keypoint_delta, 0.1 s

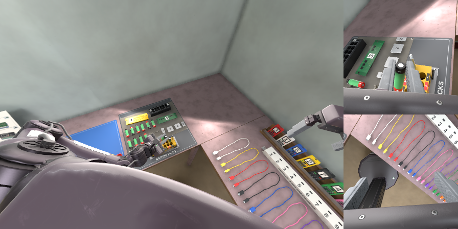R 430 352 157, 0 100 0, 94 0 -34, 110. L -40 672 315, 53 48 70, 60 36 -71, 17. Base. Head 20 54. Camera 1608, 0 81 58, 100 0 0

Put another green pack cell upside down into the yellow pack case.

R500500499500500501500500501 L521504481487467535483480517 B500500500
